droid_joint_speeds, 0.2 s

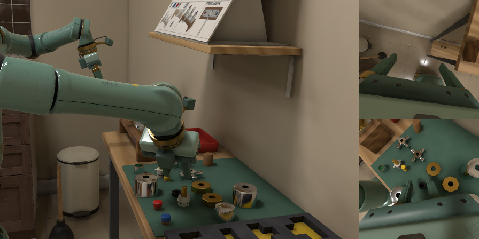R joints 104 76 -103 89 -78 64 -73, 551 -405 54, 33 48 -81, 83 -56 0, 35. L joints 72 68 -48 129 112 -117 -88, 473 308 120, 34 0 -94, 0 -100 0, 110. Torso joints 231. Base. Camera 298 -1183 385, 30 92 -25, 95 -30 4

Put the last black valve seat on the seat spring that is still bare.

[-0.03, -0.01, 0.01, -0.08, 0.05, 0.02, -0.10, 0.68, 0.00, 0.00, 0.00, 0.00, 0.00, 0.00, 0.00, 0.00, 0.000, 0.000, 0.000, 0.00]
